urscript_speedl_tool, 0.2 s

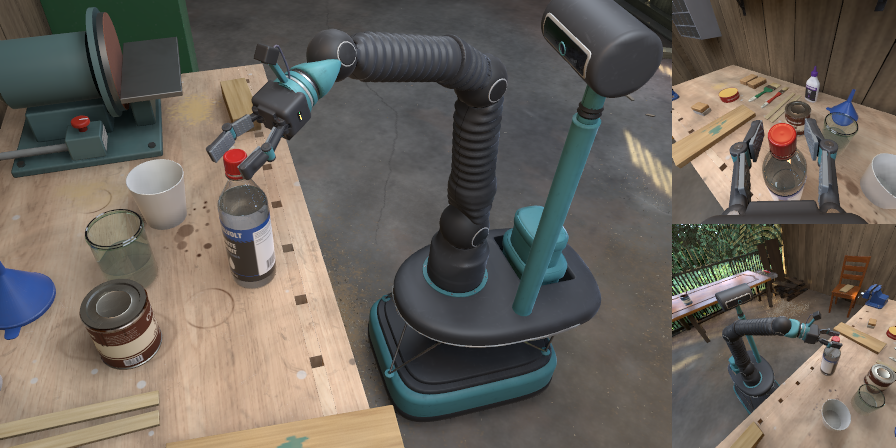R -151 485 642, -60 28 -75, -78 0 63, 52. Camera 1609, -1 69 72, 100 1 0

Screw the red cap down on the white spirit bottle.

speedl(in_tool([0.002, -0.002, 0.006, 0.74, 0.20, -0.20]), a=5)
rq_move(116)
